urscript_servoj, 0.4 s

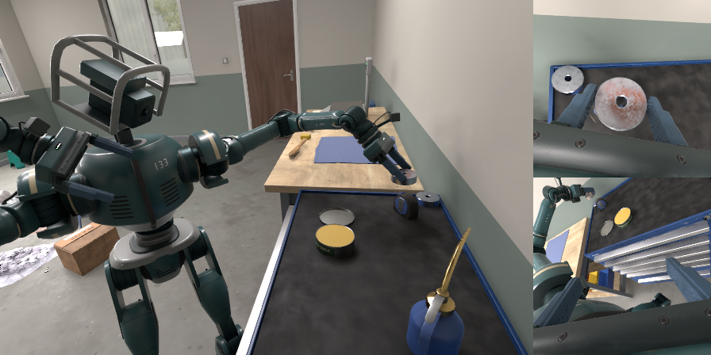R joints 92 44 -32 136 -69 76 60, 256 -43 298, 23 81 -54, 76 -49 -41, 110. L joints 69 105 -58 96 -100 56 24, 422 652 145, 66 31 -68, 45 -89 2, 66. Torso joints 383. Camera 886 -33 509, -80 42 -42, 50 86 -9
servoj([1.6114, 0.7648, -0.5554, 2.3758, -1.2056, 1.3319, 1.0396]) # right
rq_move(0) # right
servoj([1.2060, 1.8327, -1.0201, 1.6821, -1.7430, 0.9844, 0.4215]) # left
rq_move(101) # left
set_torso([0.383])

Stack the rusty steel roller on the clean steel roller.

servoj([1.6098, 0.7675, -0.5527, 2.3775, -1.2036, 1.3316, 1.0388]) # right
servoj([1.1578, 1.8101, -1.0692, 1.4306, -1.7177, 0.8849, 0.3389]) # left
rq_move(124) # left
